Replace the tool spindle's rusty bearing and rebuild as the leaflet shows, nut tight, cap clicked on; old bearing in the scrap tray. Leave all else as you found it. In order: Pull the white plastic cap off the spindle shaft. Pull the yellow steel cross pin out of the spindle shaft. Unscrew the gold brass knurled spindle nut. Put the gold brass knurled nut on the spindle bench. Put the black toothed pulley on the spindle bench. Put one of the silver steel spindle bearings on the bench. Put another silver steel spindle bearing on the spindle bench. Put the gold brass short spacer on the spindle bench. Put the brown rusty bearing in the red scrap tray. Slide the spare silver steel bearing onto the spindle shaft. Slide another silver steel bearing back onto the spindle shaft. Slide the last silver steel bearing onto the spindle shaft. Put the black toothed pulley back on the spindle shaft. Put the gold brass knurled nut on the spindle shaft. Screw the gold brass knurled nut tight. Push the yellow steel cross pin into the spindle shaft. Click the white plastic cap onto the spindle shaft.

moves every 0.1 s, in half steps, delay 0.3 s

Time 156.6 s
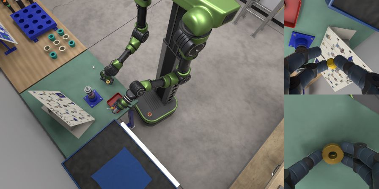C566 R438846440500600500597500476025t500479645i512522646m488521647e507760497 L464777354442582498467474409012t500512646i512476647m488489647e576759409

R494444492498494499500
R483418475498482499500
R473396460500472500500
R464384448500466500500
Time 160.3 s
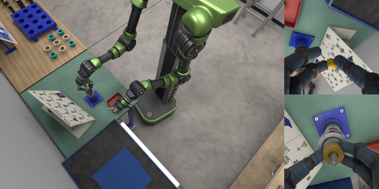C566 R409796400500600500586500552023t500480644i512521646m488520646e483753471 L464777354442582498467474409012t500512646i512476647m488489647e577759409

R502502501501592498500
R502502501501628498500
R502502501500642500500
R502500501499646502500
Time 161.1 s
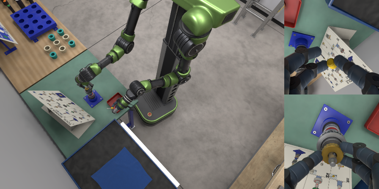C566 R409796401501600499594499467023t500479645i512520646m488519646e480749463 L464777354442582498467474409012t500512646i512476647m488489647e576759409

R502498501502558501500i500495499m500495499
hold
hold
hold
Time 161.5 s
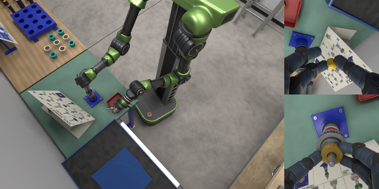C566 R409796401499600499551500414023t500479645i512519645m488518646e473742454 L464777354442582498467474409012t500512646i512476647m488489647e576759409

R503500499
hold
Rt500491501i500506500m500505500
Rt500488502i500508502m500508502
Ri500508502m500508502
Rt500488502i500508502m500508502
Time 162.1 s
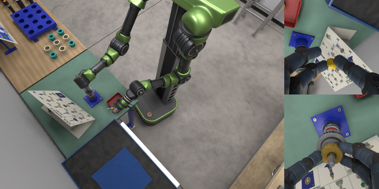C566 R409796401499600500545500411023t500479645i512519646m488518646e472740452 L464777354442582498467474409012t500512646i512476647m488489647e577759409

Rt500488501i500508501m500508501
Rt500488501i500508501m500508501
Rt500488500i500508501m500508501
Rt500488500i500508501m500509501
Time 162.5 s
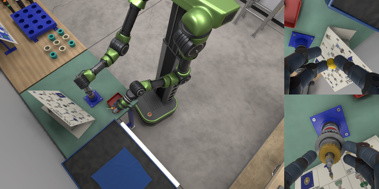C566 R410796400499600500546500411041t500468646i512526647m488525648e472740452 L464777354442582498467474409012t500512646i512476647m488489647e577759409

Rt500488499i500509500m500509500
Rt500489498i500509500m500509500
Rt500491498i500509500m500509500
Ri500509500m500509500
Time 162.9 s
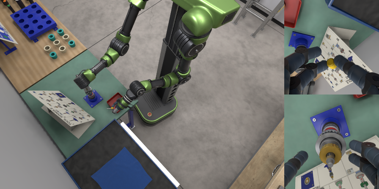C566 R410796400499600500545500411066t500452647i512536649m488535649e472740452 L464777354442582498467474409012t500512646i512476647m488489647e577759409

Ri500509500m500509500
Ri500508499m500508499
Ri500507499m500507499
Ri500506498m500506498
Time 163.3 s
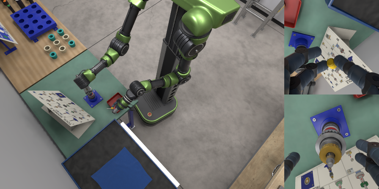C566 R409796400499600500545500411088t500441646i512546649m488545649e472740452 L464777354442582498467474409012t500512646i512476647m488489647e577759409

R506498500500494500500i500506498m500507498
R513498494500480500500
R521498488500468500500
R526496485500460500500
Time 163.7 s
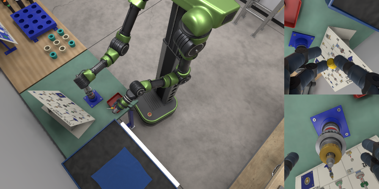C566 R410796400499600500545500411097t500440645i512555648m488554648e472740452 L464777354442582498467474409012t500512646i512476647m488489647e577759409

R528496486500458500500
R528498486500458500500
R526498485500458500500
R526498483500456500500
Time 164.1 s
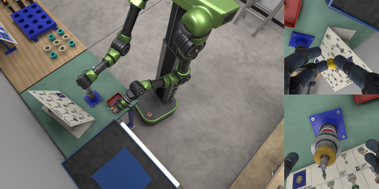C566 R412796399500600500558500418102t500440645i512559646m488559647e475742453 L464777354442582498467474409012t500512646i512476647m488489647e577759409

R530496491500462500500
R539496504500474500500
R544498514500484500500
R546500513500490500500t500504501
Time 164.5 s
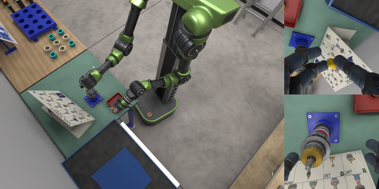C566 R416796396500600500575500434102t500440645i512559646m488559647e479745455 L464777354442582498467474409012t500512646i512476647m488489647e577759409

R549500499500492500500t500507501
R551498479500494500500t500508502
R542498461500494500500t500510502
R528498448497492501500t500511502
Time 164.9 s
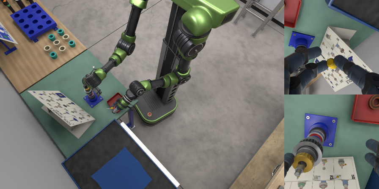C566 R422796397500600500583500444108t500434644i512559646m488559647e483748459 L464777354443582498467474409012t500512646i512476647m488489647e577759409

R503498446497490501500t500508501
R483500456t500503501
R465500478500492500500t500498500
R454498500500492500500t500496500
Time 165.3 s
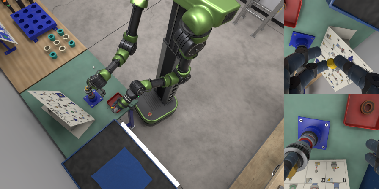C566 R429796393500600500585500447101t500441646i512559646m488559647e486749458 L464777355442582497467474409012t500512646i512476647m488489647e577759409

R453496516t500496499
R462496527500494500500
R477498537500494500500
R491500547500494500500t500496499
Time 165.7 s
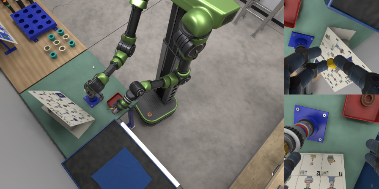C566 R424796387500600500587500451099t500442646i512559646m488559647e483746454 L464777354443582498467474409012t500512646i512476647m488489647e577759409

R505500554500494500500t500495499
R523500558500496500500t500496499
R536500550500496500500
R546500534500496500500t500504501
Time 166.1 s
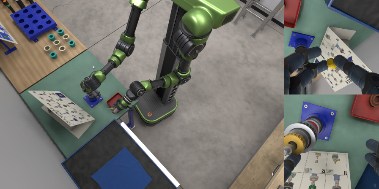C566 R419796391500600500589500455100t500442646i512559646m488559647e481746456 L464777354442582498467474409012t500512646i512476647m488489647e577759409

R549500510502496501500t500507502
R551500485502496501500t500508502
R545500466500494500500t500509502
R532500454500492500500t500510502
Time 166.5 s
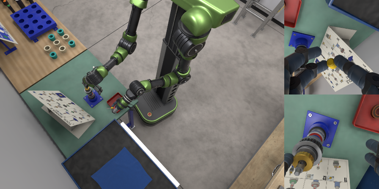C566 R422796399500600499591500458109t500433644i512559646m488559647e486751463 L464777355442582498467474409012t500512646i512476647m488489647e577759409

R512498449498490499500t500508502
R490500455
R471500472500492500500t500499500
R455498489500492500500t500496499
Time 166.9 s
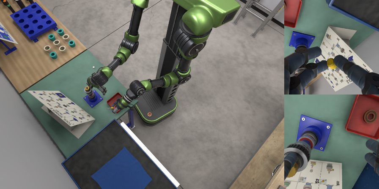C566 R429796397499600500592501460101t500441645i512559646m488559647e488751463 L464777355442582498467474409012t500512646i512476647m488489647e576759409

R453496508500492500500
R460496520498492499500
R472498533t500498500
R486500544500494500500
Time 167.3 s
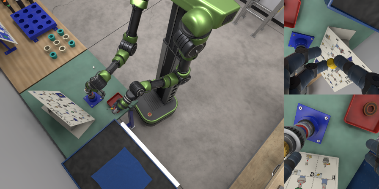C566 R427797390500600501593501464098t500444646i512559646m488559647e485749458 L464777354443582498467474409012t500512646i512476647m488489647e576759409

R499502554500494500500t500496499
R514502559502496501500t500497499
R529500554500496500500t500502500
R539498540500496500500
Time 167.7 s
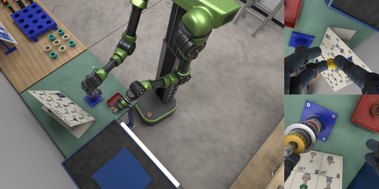C566 R420796392500600500595500469101t500441646i512559646m488559647e484749460 L464777354442582498467474409012t500512646i512476647m488489647e577759409

R547498517500496500500t500507502
R552500494500496500500t500508502
R549500474500494500500t500509502
R541500459500492500500t500510502
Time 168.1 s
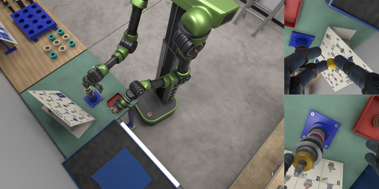C566 R422796401500600500596500473109t500433644i512559646m488559647e487753467 L464777355442582498467474409012t500512646i512476647m488489647e577759409

R520500452500490500500t500508502
R497500451500490500500t500505501
R475500467500492500500t500499500
R458498482500492500500t500496499
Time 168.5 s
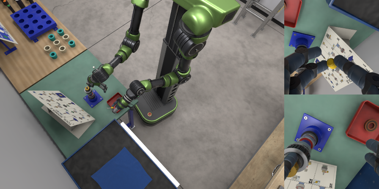C566 R430796400500600500596500474101t500440645i512559646m488559647e490754468 L464777355442582498467474409012t500512646i512476647m488489647e576759409

R454498500498492499500
R457496515498492499500
R470498528t500498500
R478498541499494502500t500496499
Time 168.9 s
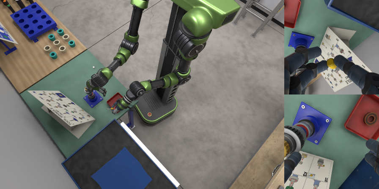C566 R427797392500600501598500479099t500443646i512559646m488559647e488751463 L464777354443582498467474409012t500512646i512476647m488489647e576759409

R491500552
R506500559502496501500t500497499
R522498556502496501500
R534500545500496500500t500504501
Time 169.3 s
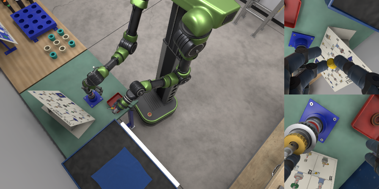C566 R421796394500600499599500484101t500441646i512559646m488559647e486751464 L464777354442582498467474409012t500512646i512476647m488489647e577759409

R542500524500494500500t500507502
R552500502500494500500t500508502
R554500482500494500500t500509502
R547500465500492500500t500510502
